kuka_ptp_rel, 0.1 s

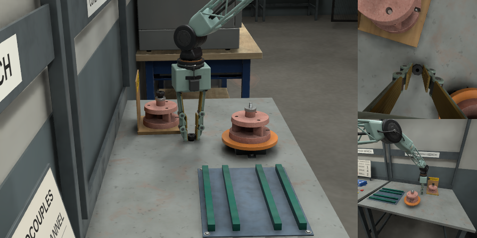R joints 31 71 59 0 50 -131, 905 -526 25, 0 0 -100, -98 -18 0, 30. Torso joints 280. Base. Camera 943 1118 683, 0 -94 -35, -100 0 -2

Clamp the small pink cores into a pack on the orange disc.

GRIP(20.2)
